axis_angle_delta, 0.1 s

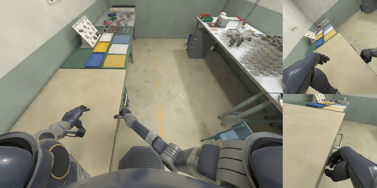R 431 178 731, 1 50 -87, 100 -1 0, 8, tips 15 36 125, 21 58 125, 4 58 125, -13 59 122, -28 61 110. L 296 316 1002, 17 1 -99, -98 -7 -17, 96, tips 15 12 123, 21 -106 124, 4 -106 125, -13 -107 122, -28 -104 102. Base. Head 0 54. Camera 105 1 1519, 58 0 -81, 0 -100 0

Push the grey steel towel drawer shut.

right position: 0.0 0.5 0.0; rotation: 0.73 -0.12 0.67 0.2; thumb: 0.0 0.0 0.0; index: 0.1 0.0 0.1; middle: 0.0 0.0 0.0; ring: 0.0 0.0 0.0; little: 0.0 0.0 0.0
left position: 0.0 0.0 0.0; thumb: 0.0 0.0 0.0; index: 0.0 -0.1 0.0; middle: 0.0 0.0 0.0; ring: 0.0 0.1 0.1; little: 0.0 0.0 0.0
head: 0.1 0.0
